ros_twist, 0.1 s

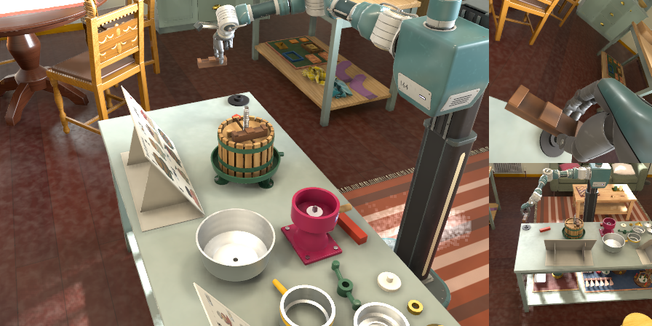R 426 -722 221, -2 -1 -100, -20 -98 1, 22, tips 15 27 124, 23 64 126, 6 65 125, -10 43 56, -22 42 51. Base. Camera 1007 875 980, -32 -74 -60, -92 39 1

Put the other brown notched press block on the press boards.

twist: {linear: {x: -0.004, y: 0.001, z: 0.088}, angular: {x: 0.00, y: 0.00, z: 0.00}}
gripper: {position: 0.007}
thumb: {thumb_x: 0.000, thumb_y: 0.000, thumb_z: 0.000}
index: {index_x: 0.000, index_y: 0.000, index_z: 0.000}
middle: {middle_x: 0.000, middle_y: 0.000, middle_z: 0.000}
ring: {ring_x: 0.000, ring_y: 0.000, ring_z: 0.000}
little: {little_x: 0.000, little_y: 0.000, little_z: 0.000}
cmd_vel: {linear: {x: 0.000, y: 0.000}, angular: {z: 0.00}}
